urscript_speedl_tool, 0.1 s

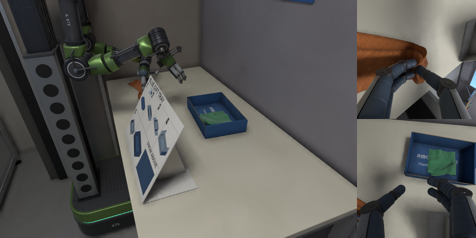R -12 423 1045, 47 87 15, 45 -9 -89, 42, tips 0 -30 145, 12 29 147, -12 29 146. L -214 571 1206, 0 83 -55, -1 -55 -83, 0, tips 0 5 145, 12 -8 147, -12 -8 146. Base. Camera 625, -2 53 85, 100 4 0

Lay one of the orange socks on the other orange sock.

speedl(in_tool([0.000, 0.000, 0.000, 0.00, 0.00, 0.00]), a=5) # right
rq_move(168) # right
set_thumb([0.000, 0.000, 0.000]) # right
set_index([0.000, 0.000, 0.000]) # right
set_middle([0.000, 0.000, 0.000]) # right
speedl(in_tool([0.003, -0.037, 0.009, -0.35, -0.01, -0.03]), a=5) # left
rq_move(255) # left
set_thumb([0.000, 0.000, 0.000]) # left
set_index([0.000, 0.000, 0.000]) # left
set_middle([0.000, 0.000, 0.000]) # left
set_base([0.000, 0.000, 0.00])
